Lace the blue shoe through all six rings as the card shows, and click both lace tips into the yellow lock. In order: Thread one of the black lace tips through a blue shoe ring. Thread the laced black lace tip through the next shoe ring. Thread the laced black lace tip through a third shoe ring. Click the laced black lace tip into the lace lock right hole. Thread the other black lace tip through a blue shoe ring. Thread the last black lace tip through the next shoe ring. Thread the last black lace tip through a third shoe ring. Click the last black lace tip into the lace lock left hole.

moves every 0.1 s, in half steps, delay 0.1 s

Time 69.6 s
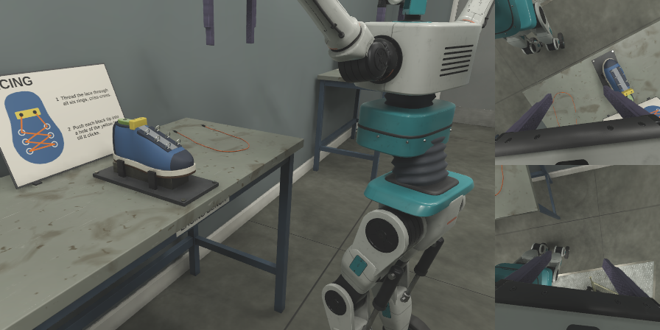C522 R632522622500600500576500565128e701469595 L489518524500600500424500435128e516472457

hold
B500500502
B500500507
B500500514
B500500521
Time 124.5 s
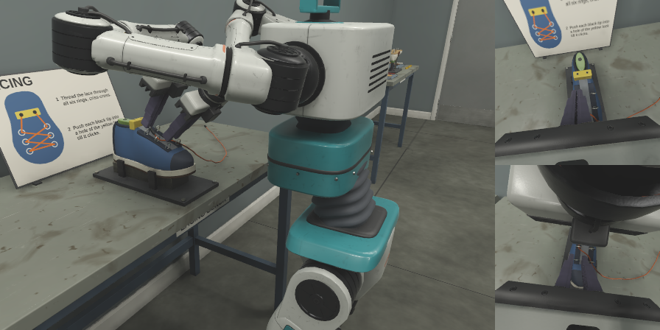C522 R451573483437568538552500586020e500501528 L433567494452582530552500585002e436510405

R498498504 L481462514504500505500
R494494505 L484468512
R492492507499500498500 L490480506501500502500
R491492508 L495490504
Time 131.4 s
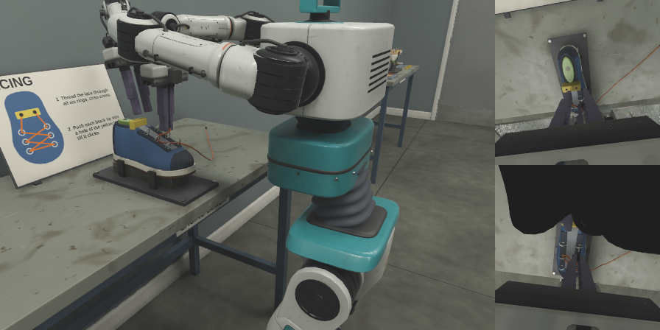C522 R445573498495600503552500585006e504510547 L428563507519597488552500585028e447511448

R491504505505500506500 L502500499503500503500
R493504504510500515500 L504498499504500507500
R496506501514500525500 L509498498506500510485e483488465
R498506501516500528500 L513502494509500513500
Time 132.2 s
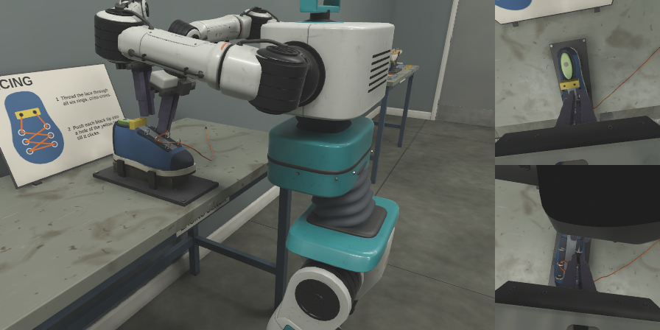C522 R443575500469593519552500585006e506506549 L432565506503600498552500585013e440509434

R494504505517500525500 L513524497509500513500
R495502504510500515500 L507522499
L503520500501500502500
R498500501500500500500 L500518500
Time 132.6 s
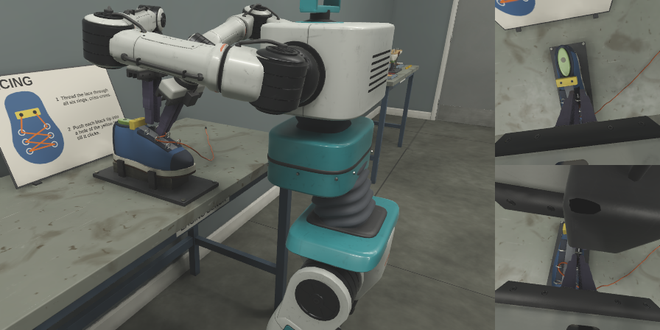C522 R442576501454584528552500585006e506504548 L435570505493600504552500585013e438511428

L499512498
hold
hold
L500500500500500500487
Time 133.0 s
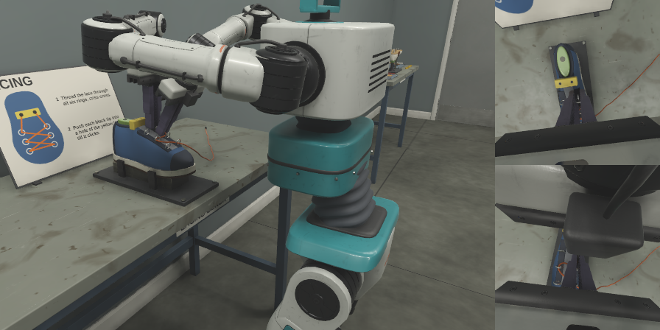C522 R441576501454584528552500585006e506504548 L435573505493600504552500585013e438512427

hold
hold
hold
hold
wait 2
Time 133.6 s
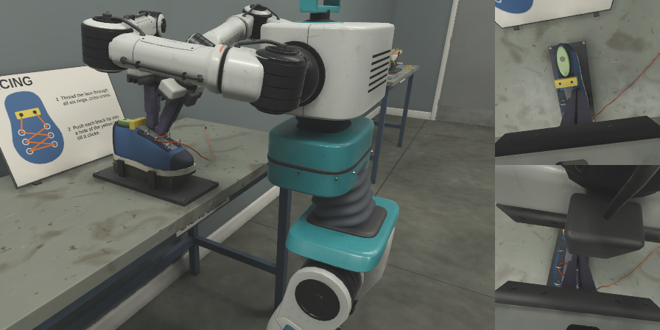C522 R441576501454584528552500585006e506504548 L435573505493600504552500585002e438512427

hold
hold
hold
hold
R500500500500500500510
R500500500500500500506
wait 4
R505490496501500502500 L498500501503500503500
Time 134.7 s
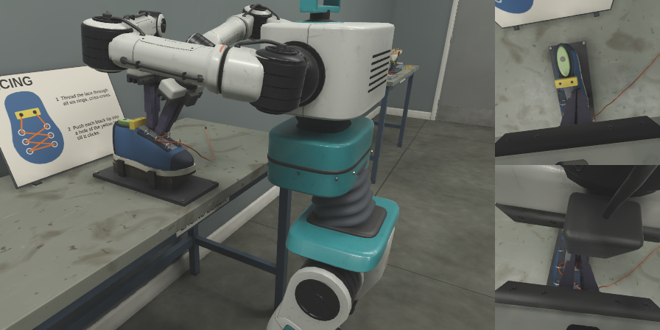C522 R441576501454584528552500585012e506504548 L435573505493600504552500585002e438512427

R513474491502500506500 L498498501506500510500
R521470487506500510500 L500496500510500518500
R519482489510500515500 L501496502515500524500e496484471
R518494490512500516508 L500496500518500527500
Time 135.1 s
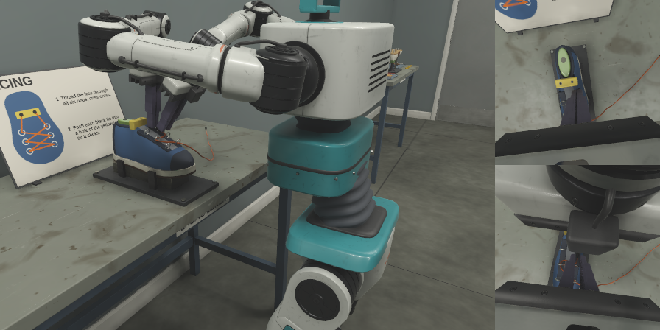C522 R444572499450581530552500585012e507502547 L435572505486599508552500585002e437512425

R516498491510500518500 L500494500518500530500
R513496491509500516500 L500494500518500530500
R512496492509500513500 L500492500516500528500
R509498495508500509500 L500492500514500522500
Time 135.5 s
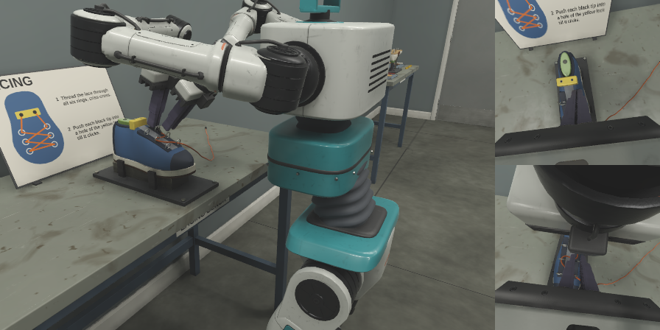C522 R447570497440572536552501586018e506499543 L435571505465591521552500585002e437509419

L497492503509500513500
R500500500 L491490505505500506500
R500500500 L490486506503500503500
L488484508503500503500
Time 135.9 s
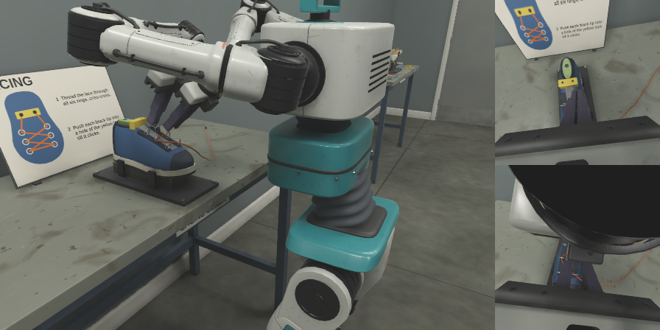C522 R449570497437568538552500586020e505499541 L434569506454585528552500585002e437508417

L487484509501500504500
L485478510502500506500
L482470510502500506500
R498500501 L481464511504500505500
